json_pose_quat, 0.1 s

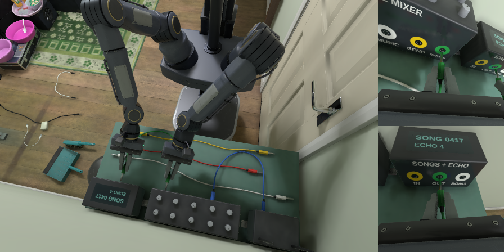R 641 -218 61, 76 -8 -64, 4 -98 18, 13. L 632 -40 60, 77 -19 -60, 4 -94 34, 13. Base. Camera 752 93 859, -38 -12 -92, -23 97 -4
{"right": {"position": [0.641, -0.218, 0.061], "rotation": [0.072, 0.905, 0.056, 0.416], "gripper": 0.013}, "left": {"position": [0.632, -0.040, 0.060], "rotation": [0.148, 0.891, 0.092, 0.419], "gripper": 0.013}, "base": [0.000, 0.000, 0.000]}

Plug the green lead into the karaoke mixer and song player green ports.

{"right": {"position": [0.662, -0.217, 0.062], "rotation": [0.071, 0.905, 0.056, 0.416], "gripper": 0.000}, "left": {"position": [0.651, -0.041, 0.059], "rotation": [0.149, 0.891, 0.092, 0.419], "gripper": 0.000}}
